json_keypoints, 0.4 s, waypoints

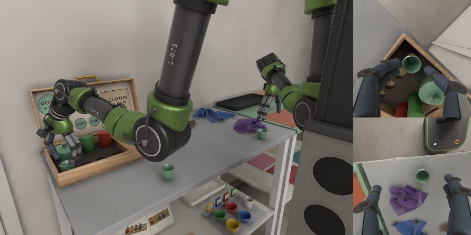R 299 -431 973, 0 0 -100, 0 100 0, 126, tips 0 -75 146, 12 74 147, -12 74 147. L 559 392 929, 0 0 -100, 80 60 0, 50, tips 0 34 146, 12 -33 147, -12 -33 147. Base. Camera -204 505 1290, 75 -58 -32, -62 -79 -1
{"right": {"points": [298.8, -431.6, 1093.0, 298.9, -504.2, 972.8, 298.7, -358.1, 973.2], "thumb": [0.0, -74.9, 145.6], "index": [11.5, 73.7, 146.7], "middle": [-11.5, 73.7, 146.7]}, "left": {"points": [558.8, 391.9, 1048.6, 586.9, 413.0, 928.7, 530.6, 371.2, 928.6], "thumb": [0.0, 34.1, 145.7], "index": [11.5, -33.0, 146.8], "middle": [-11.5, -33.2, 147.1]}, "base": [0.0, 0.0, 0.000]}

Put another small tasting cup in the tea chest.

{"right": {"points": [298.9, -431.5, 1092.9, 299.1, -504.1, 972.7, 298.9, -358.0, 973.2], "thumb": [0.0, -74.8, 145.6], "index": [11.5, 73.6, 146.8], "middle": [-11.5, 73.6, 146.8]}, "left": {"points": [548.7, 381.3, 1061.9, 578.3, 403.7, 941.8, 518.5, 359.3, 941.9], "thumb": [0.0, 38.1, 145.7], "index": [11.5, -37.0, 146.8], "middle": [-11.5, -37.2, 147.1]}, "base": [0.2, 0.2, 0.000]}
